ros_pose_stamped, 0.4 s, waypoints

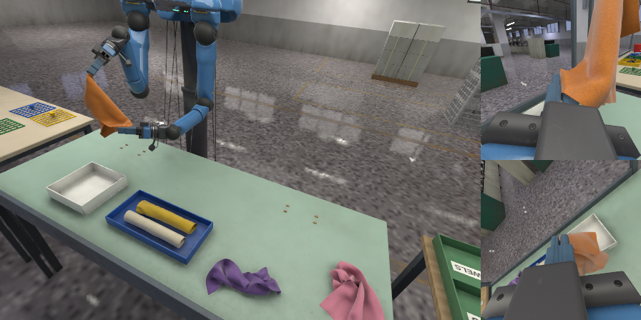R 528 -64 509, 84 2 -54, -27 -85 -45, 3. L 559 71 287, 67 -73 15, -69 -69 -24, 6. Base. Camera 1186 912 824, -75 -31 -58, -43 90 8
right_pose: {position: {x: 0.5278, y: -0.0636, z: 0.5086}, orientation: {x: -0.845, y: 0.233, z: -0.461, w: 0.138}}
right_gripper: {position: 0.0026}
left_pose: {position: {x: 0.5586, y: 0.0709, z: 0.2869}, orientation: {x: 0.560, y: -0.332, z: 0.728, w: 0.217}}
left_gripper: {position: 0.0058}
base: {forward: 0.0000, left: 0.0000, turn_left: 0.000}

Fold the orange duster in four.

right_pose: {position: {x: 0.5270, y: -0.0955, z: 0.4841}, orientation: {x: -0.866, y: 0.169, z: -0.442, w: 0.159}}
right_gripper: {position: 0.0058}
left_pose: {position: {x: 0.5495, y: 0.0942, z: 0.3135}, orientation: {x: 0.594, y: -0.390, z: 0.698, w: 0.090}}
left_gripper: {position: 0.0000}
base: {forward: -0.0001, left: 0.0000, turn_left: 0.000}
